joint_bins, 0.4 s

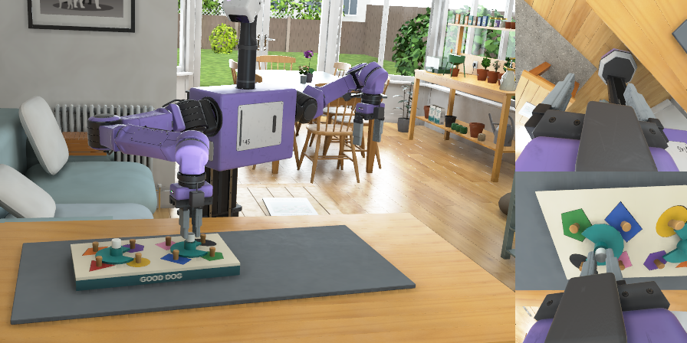R joints 121 93 61 106 -54 -113 65, 418 -494 95, 0 0 -100, -26 -97 0, 20. L joints 168 72 35 131 -23 -116 89, 350 280 229, 0 0 -100, 0 -100 0, 94. Torso joints 804. Base. Camera 1591 -1387 658, -70 66 -26, 68 73 5

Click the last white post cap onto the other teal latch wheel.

126 127 125 126 125 133 125 1 126 126 129 127 128 130 127 255 128 128 128 128
